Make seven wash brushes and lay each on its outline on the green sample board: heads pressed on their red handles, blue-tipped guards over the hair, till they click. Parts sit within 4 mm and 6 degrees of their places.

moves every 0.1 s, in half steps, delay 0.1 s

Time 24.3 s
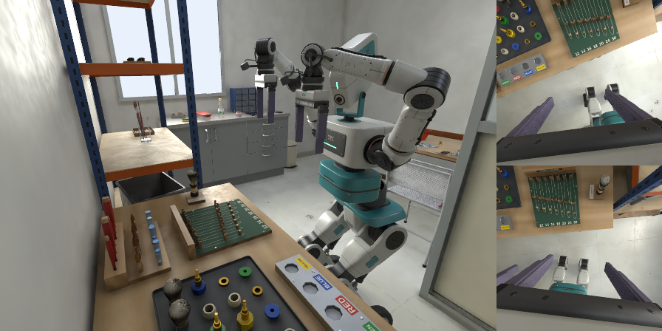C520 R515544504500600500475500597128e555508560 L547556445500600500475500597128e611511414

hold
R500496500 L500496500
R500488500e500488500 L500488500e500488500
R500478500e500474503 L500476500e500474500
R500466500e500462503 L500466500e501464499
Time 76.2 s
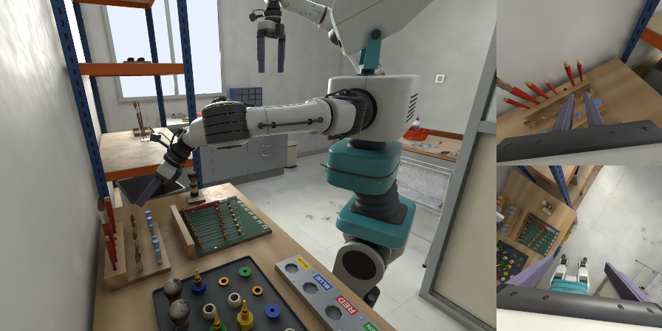C520 R523498519500600500562500579128e591462521 L409597432434574492489501599024e487524374

L489544542
L496536517
L500520503501500501500
hold
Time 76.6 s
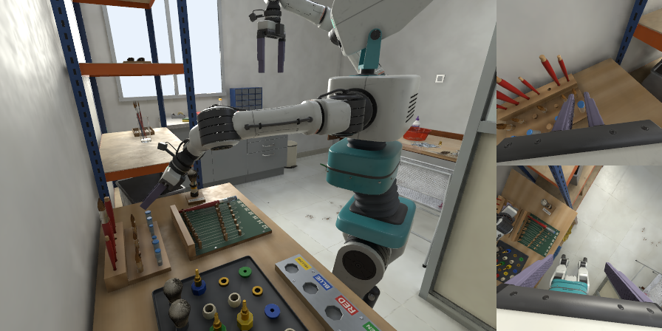C520 R523498519500600500562500579128e591462521 L407606442430571490487500599024e483528386

hold
hold
hold
L500510500e498496504
Re500502503 L500524500
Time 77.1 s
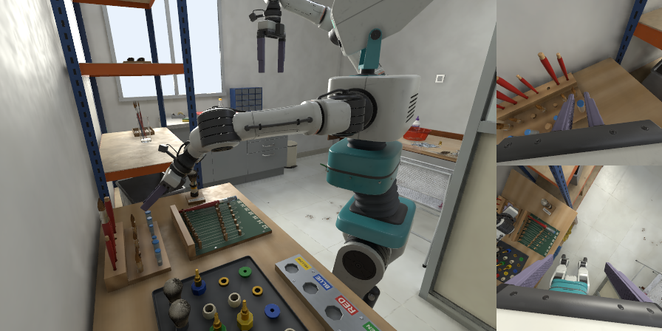C520 R523498519500600500562500579128e591462521 L407607442430571491487500599024e483529386

L500536500
L500542500
L500538500
L499526501
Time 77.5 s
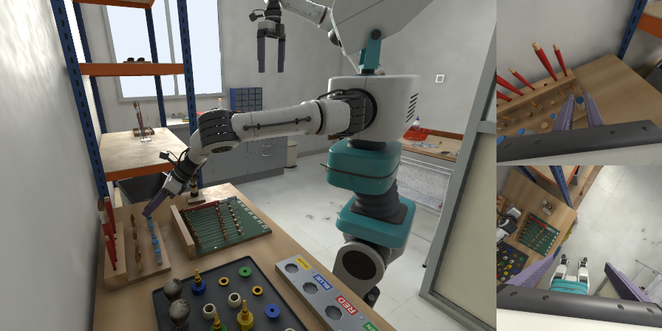C520 R523498519500600500561500579128e591462522 L407614442430571490487500599024e482530389

L500516500
L500506500
L500502500
hold
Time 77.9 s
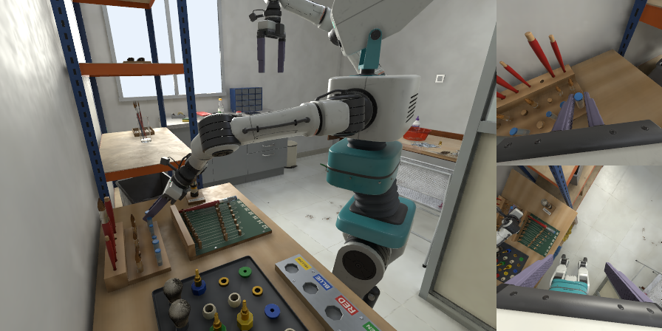C520 R523498519500600500562500579128e591462522 L407618442430571491487500599024e482532390

L500500500500500500476
hold
hold
hold
hold
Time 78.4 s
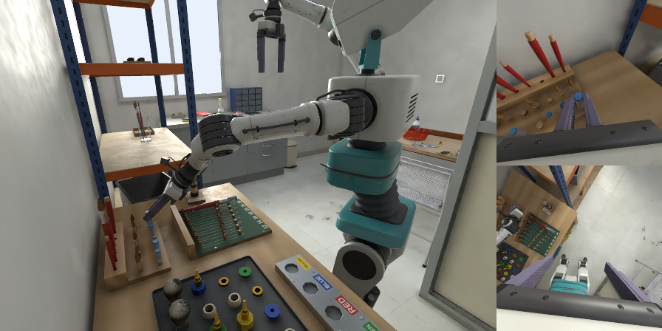C520 R523498519500600500562500579128e591462522 L407618442430571491487500599018e482532390

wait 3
L500484500
L500466500
L500442500
L500422497
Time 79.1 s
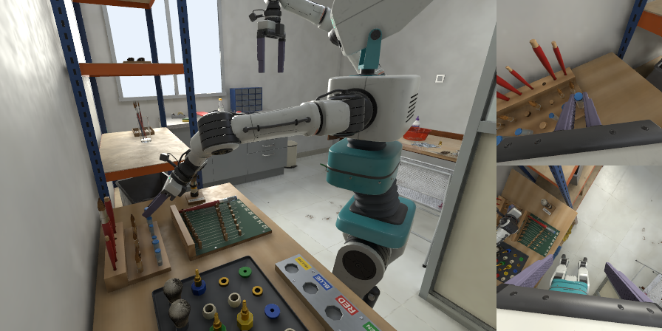C520 R523498519500600500562500579128e591462522 L407613442430571491487500599018e482531389

L502414482500502500500
Re500500500 L504416466e517464447
L507424445499504501500e526472430
L510432431500504503500e537482418
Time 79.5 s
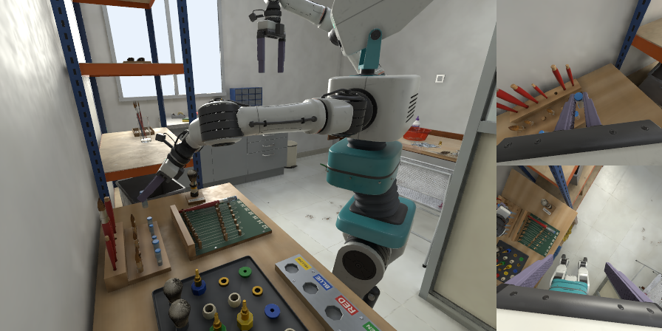C520 R523498519500600500562500579128e591462522 L407594437429570492488499599018e485524380

L511436425500504503500
L511438423500504503500
L511440423500506503500
L509440424500506503500
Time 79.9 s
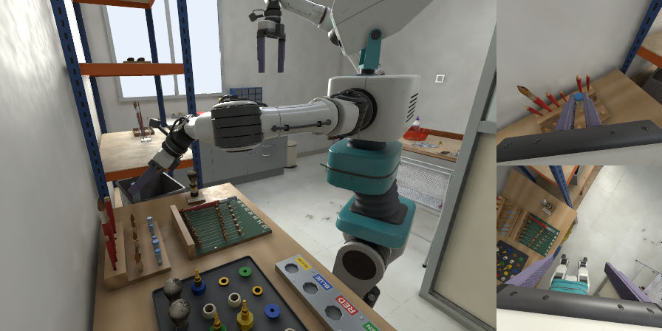C520 R523498519500600500562500579128e591462522 L410580420428569495492499600018e494522362

L509440424497504503500
L509440424497504503500
L508442425500504503500
L499448428500504503500
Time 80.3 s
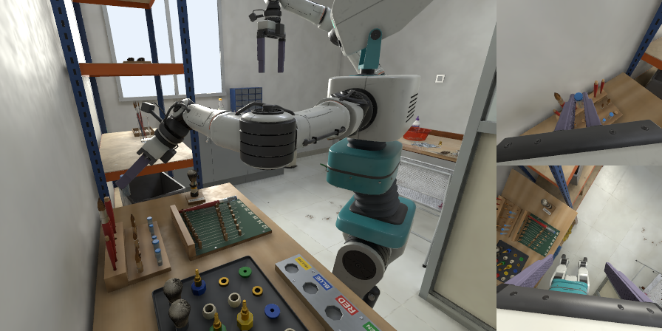C520 R523498519500600500562500579128e591462522 L412567404426567497497500600018e507524348

L482462435500504503500
L466476447
L464492463
L470500479
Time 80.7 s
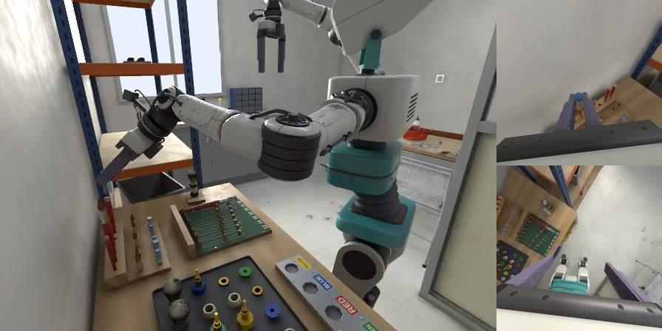C520 R523498519500600500562500579128e591462522 L408559391425566500499500600018e514527342

L483502491
hold
hold
L500502500
hold
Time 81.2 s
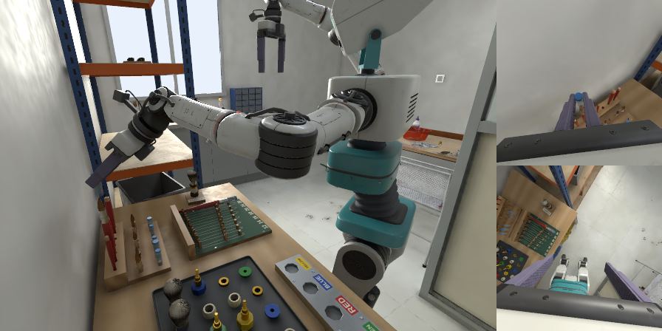C520 R523498519500600500562500579128e591462522 L405560389425566499499500600018e513526343

hold
hold
L500510500
L500522500
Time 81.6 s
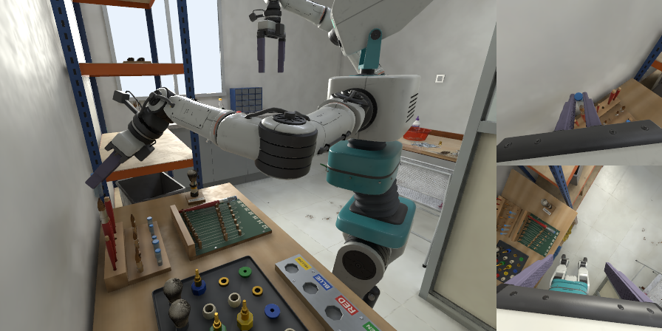C520 R523498519500600500562500579128e591462522 L405560389425566499499500600018e513526343

L500530500
L501532501
L500528500
L500524500
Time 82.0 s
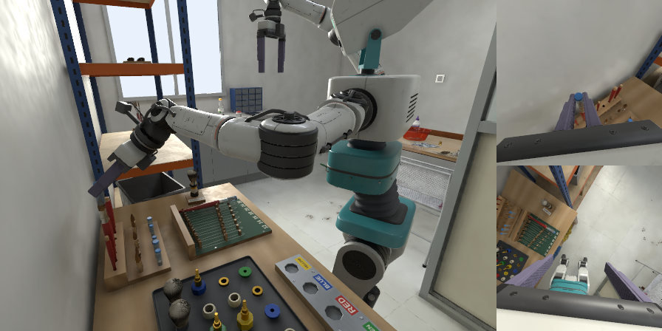C520 R523498519500600500562500579128e591462522 L405566389425566499499500600018e514526342

L500518500e501506501
L500514500e501508501
L500512500
L500512500
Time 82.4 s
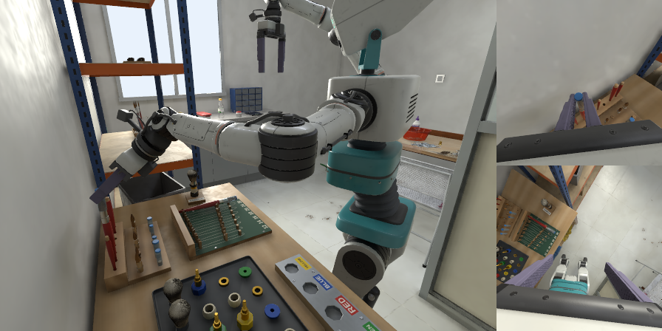C520 R523498519500600500562500579128e591462522 L405570389425566499499500600018e514527342

hold
hold
hold
L497506500500500494500
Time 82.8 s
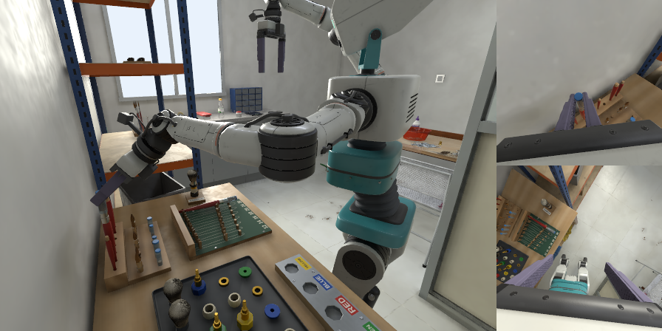C520 R523498519500600500562500579128e591462522 L405572389425566499499500600018e514528342

L494512500499500490500
L496518501500500492500
L497522500500500494500
L499522499500500494500
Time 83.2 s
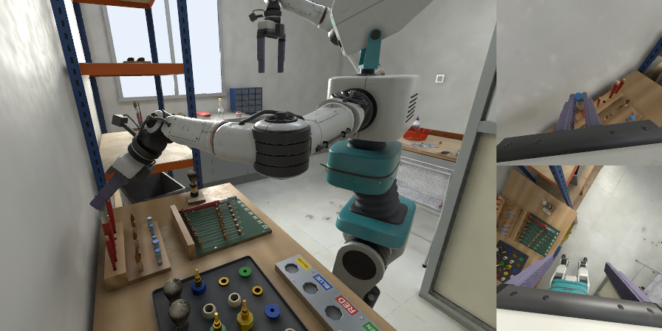C520 R522498519500600500562500579128e591462522 L404575389429570499499500600018e512527344

L503524497
L502526496500500494500
hold
hold
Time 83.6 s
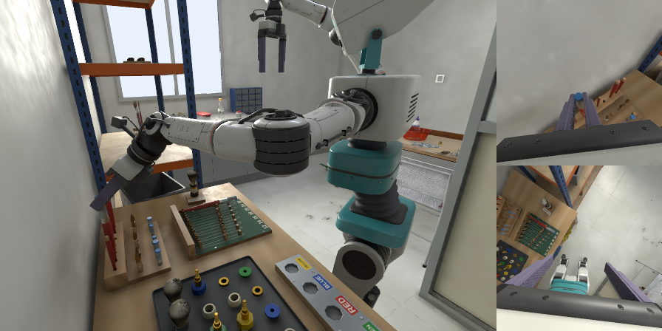C520 R523498519500600500562500579128e591462522 L403575389429570500499500600018e511526344

hold
L502508496500500497500
L503488497499502499500
L500460500500514500500
L500430503500526500500
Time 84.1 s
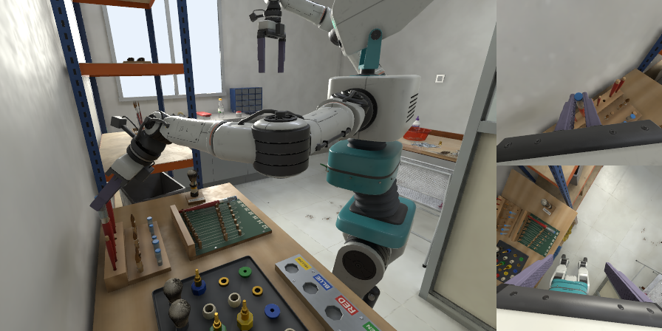C520 R522499519500600500562500579128e591462522 L404575389430571500500500600018e512527344

L503418503500532500500
L507418505500536500500
L518432511501538501500
L530452518499538501500
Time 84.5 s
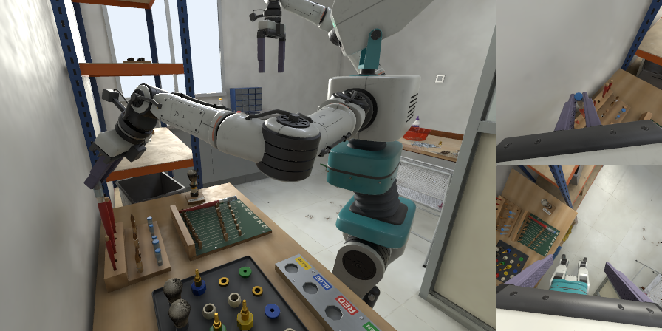C520 R523498519500600500562500579128e591462522 L404558390432571516523500597018e514527342

L538474533494538500500
L540490550489536499500
L535502565483532499500
L529506576477530499500
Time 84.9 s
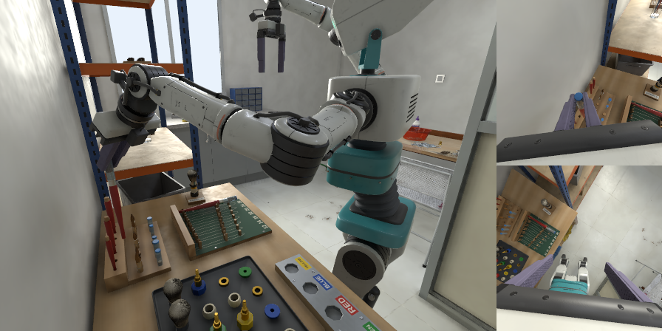C520 R523498519500600500562500579128e591462522 L412551397438572532549503587018e516528341

L524510580473528500500
L523514579472526501500
L523518579473526500500
L526520579473526500500
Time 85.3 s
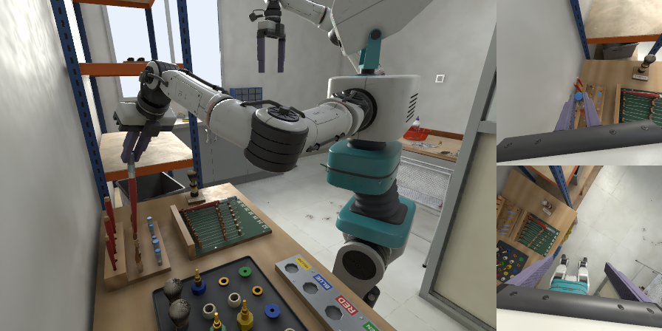C520 R523498519500600500562500579128e591462522 L418553414445578530567519572018e508524346

L527522578472526501500
L530524575470526500500e461474546
L532526571472524499500e461474549
L533528570473524500500e463474552
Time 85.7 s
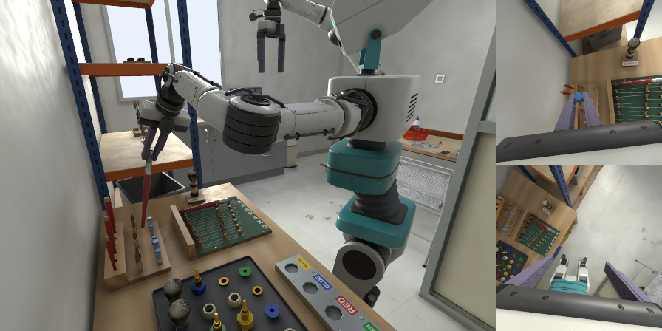C520 R523498519500600500562500579128e591462522 L424558431450584522579533552018e499519356

L536534567472526501500
L537532564472526501500
L539536561472524501500
L540538559472524501500
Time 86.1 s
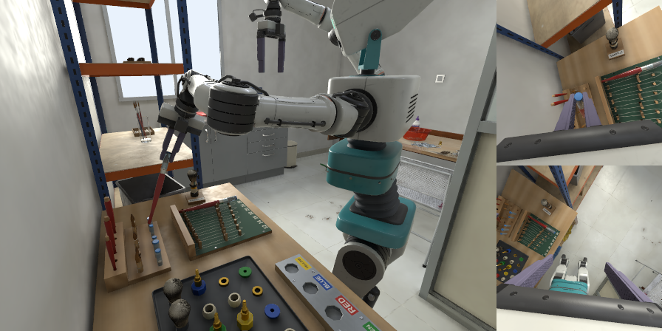C520 R523498519500600500562500579128e591462522 L432565446453587513586542528018e491514368

L541538554473526500500
L543540550472526499500
L546542548470526500500
L545542543472526501500e484488571
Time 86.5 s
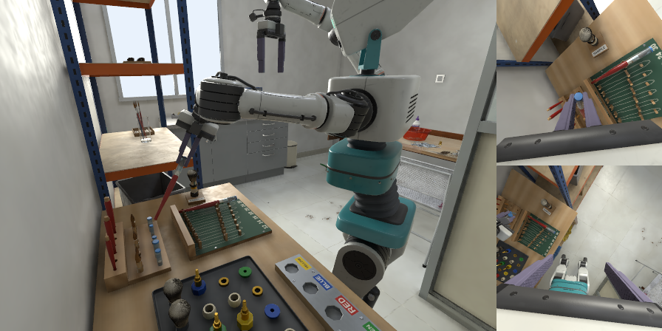C520 R523498519500600500562500579128e591462522 L441574458454589502589546501018e485512382

L545542540473526500500e487494572
L545542538473524500500e489500575
L545544532472524501500
L544544528470526500500
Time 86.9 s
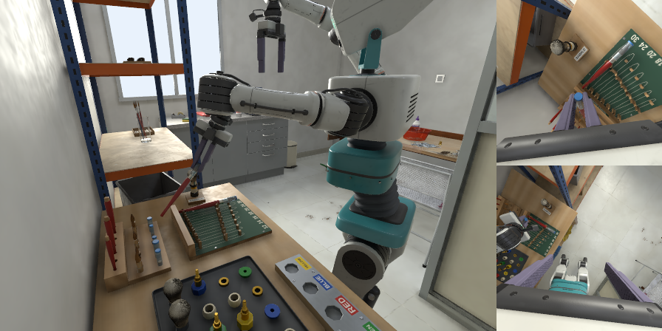C520 R523498519500600500562500579128e591462522 L451583467453588492586543474018e482511398

L546544523472526499500
L546542521473524500500
L543542518472524501500
L542542513472526501500
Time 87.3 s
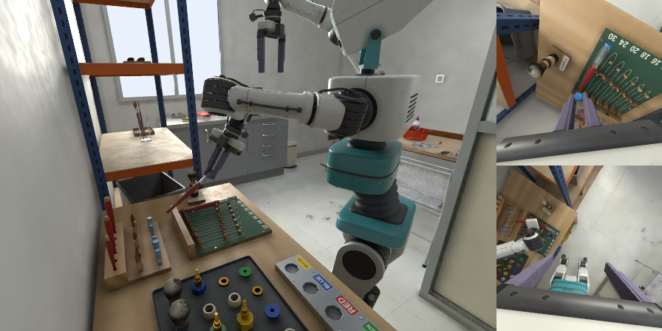C520 R523498519500600500562500579128e591462522 L461593472450585482579535449018e481513414

L542540511472526501500
L544540506470526500500
L541540501470524500500
L540542499473524500500e518520556
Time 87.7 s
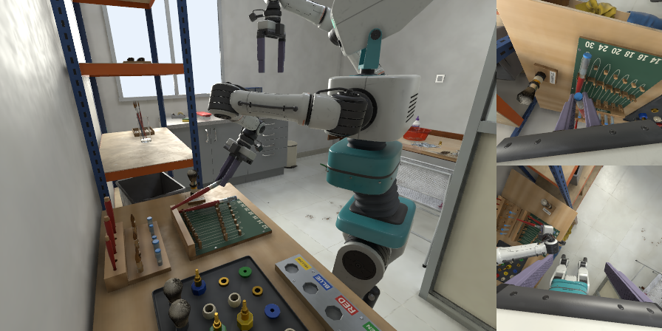C520 R523498519500600500562500579128e591462522 L470602475445579474566522428018e484518428

L538544495473524500500
L537544491473524500500
L530540492479518500500
L522532494487512501500
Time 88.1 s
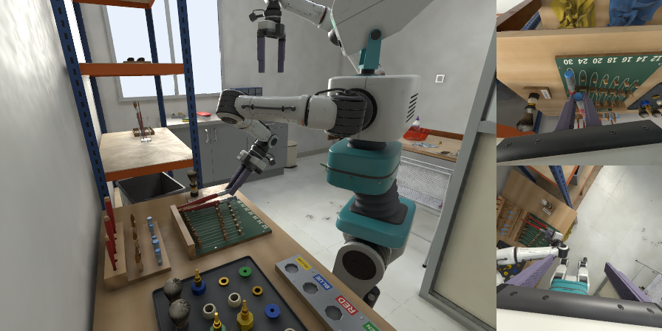C520 R523498519500600500562500579128e591462522 L478612474439573468551505414018e488523439

L512518495
L503506497
hold
hold
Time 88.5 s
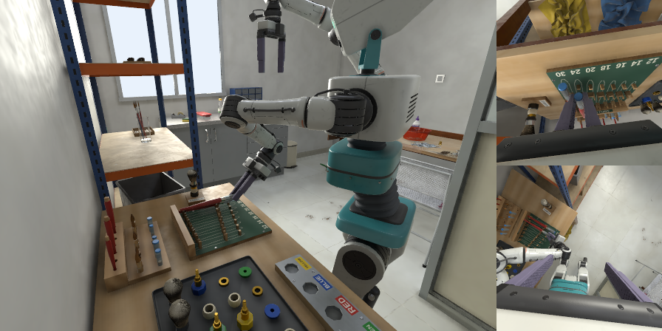C520 R523498519500600500562500579128e591462522 L481616473437571467547500412018e489527442

hold
L499508499
L500518497
L500522497
L499520499
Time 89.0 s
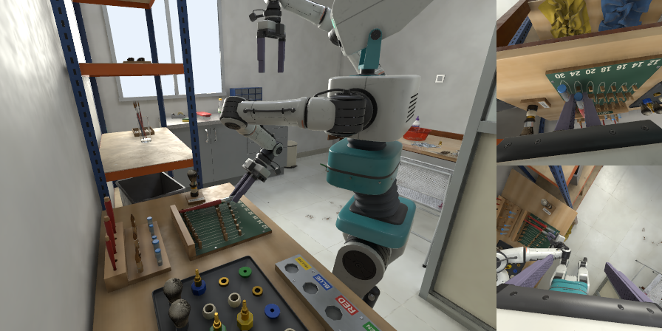C520 R523498519500600500562500579128e591462522 L481618472438571467547500412018e489528442

L499518499
L500514500
L500510500
L499508499
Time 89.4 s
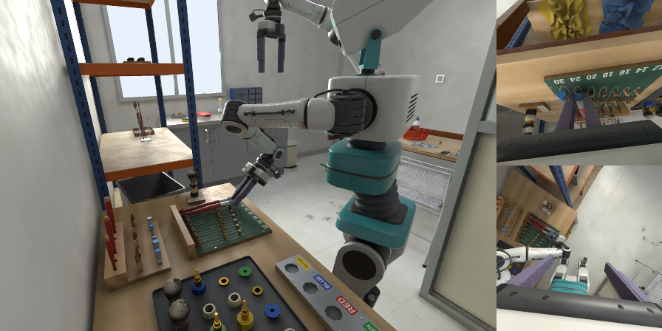C520 R523498519500600500562500579128e591462522 L481622472437571467546501411018e490530443

L499506499
hold
hold
L500502497499500499510
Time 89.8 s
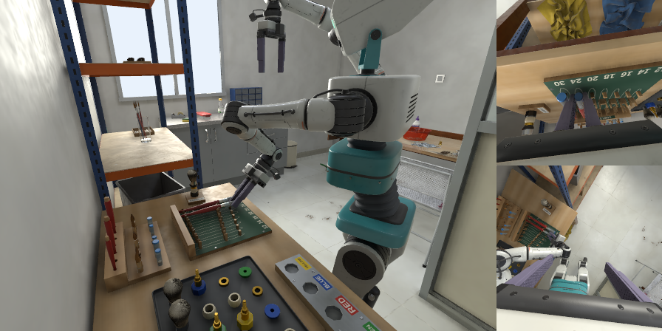C520 R523498519500600500562500579128e591462522 L481623472437571467547500411018e490531443

L500502497499500499504
hold
hold
hold
hold
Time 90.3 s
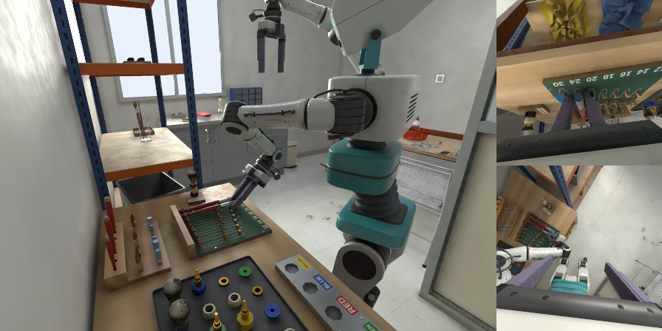C520 R523498519500600500562500579128e591462522 L481623472438571467546500411025e490531443

hold
hold
L497480500
L493462495503498500500
L481448485507492502500
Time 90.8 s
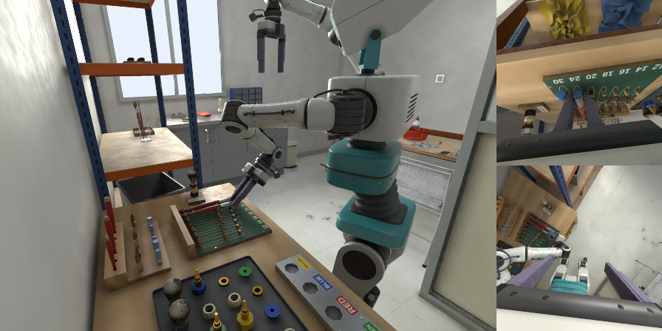C520 R523498519500600500562500579128e591462522 L480620472438571467547500412022e490530442

L466444471511486503500e477452451
L451450455517478504500e474454432
L443462446521472505500e474466421
L445470445522470507500
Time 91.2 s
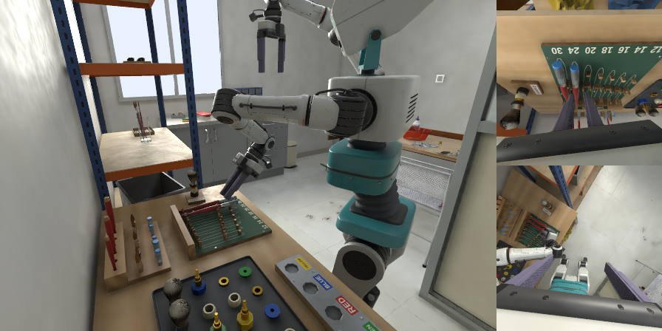C520 R523499519500600500562500579128e591462522 L472609464440573467558510419022e485521432

L449474447522470507500
L456480451521470505500
L464486454521470505500
L470490457522468507500
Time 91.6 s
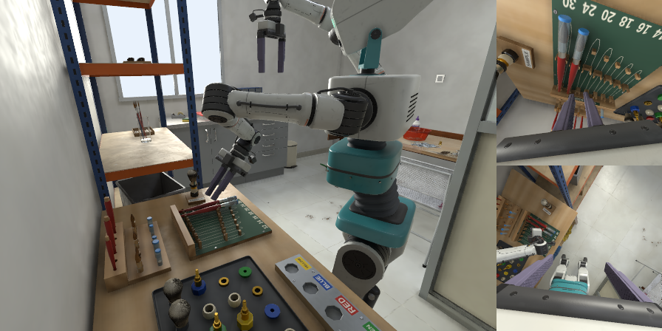C520 R523498519500600500562500579128e591461522 L461604453445576467574526437022e481517414

L472494458522468507500
L477496459522470507500
L478496461522470507500
L478496461522470507500
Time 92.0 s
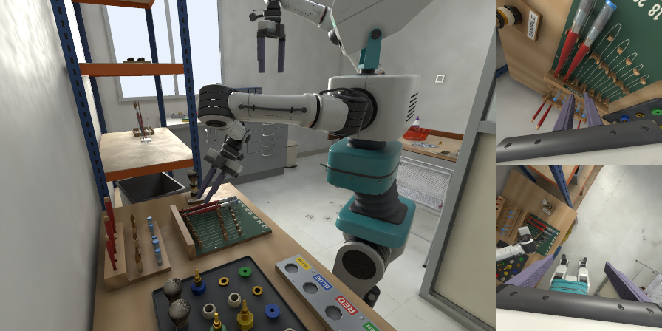C520 R523498519500600500562500579128e591461522 L456603444449580468584539462022e481517400

L478496461522470507500e510498445
L479498459522470507500
L479498459521470505500
L479498462521470505500
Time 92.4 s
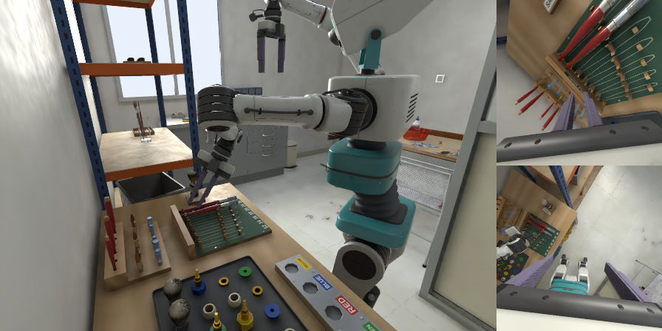C520 R523498519500600500562500579128e591462522 L451602435452583470588547490022e483517387

L479498462522470507500
L481498461522470507500
L479496459522470507500
L478496461522470507500
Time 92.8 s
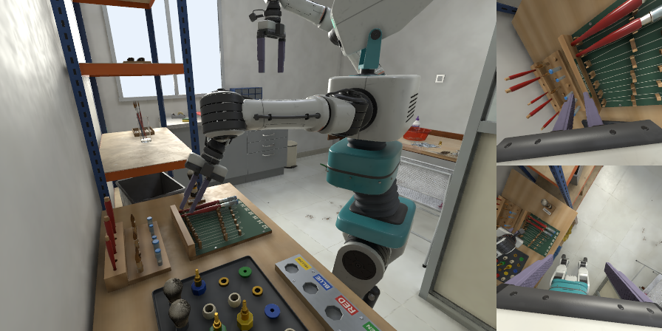C520 R523498519500600500562500579128e591462522 L446602426455585474585550518022e487519375

L479498462522470507500
L481498461524470505500
L479498459524470505500
L478498461522470507500
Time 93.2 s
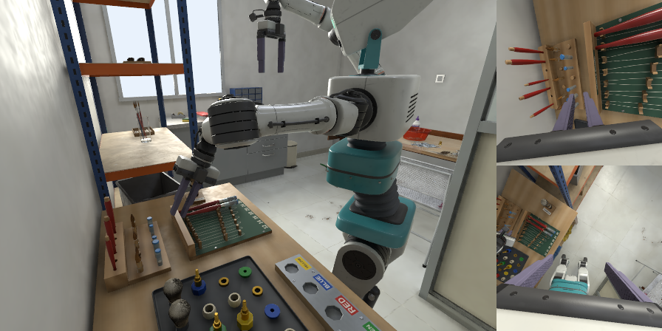C520 R523498519500600500562500579128e591462522 L442601417456588479575548546022e493521364

L479498462522470507500
L481498461522470507500
L479498459522470507500
L478498461522470507500
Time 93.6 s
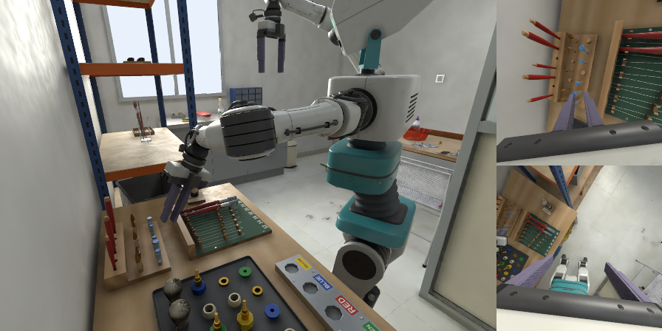C520 R523498519500600500562500579128e591462522 L437601409456589484559542569022e499523355

L479498462522470507500
L481498461522470507500
L481498461524470505500
L478498461524470505500
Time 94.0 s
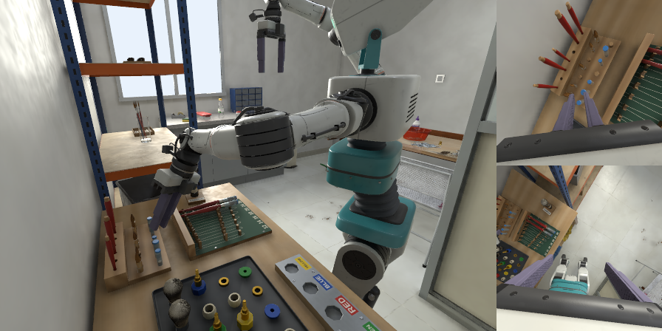C520 R523498519500600500562500579128e591462522 L433600400455589489539530587022e506525348

L478498461522470507500
L478500464522470507500
L476504465522470507500
L475510469521470505500e515510492
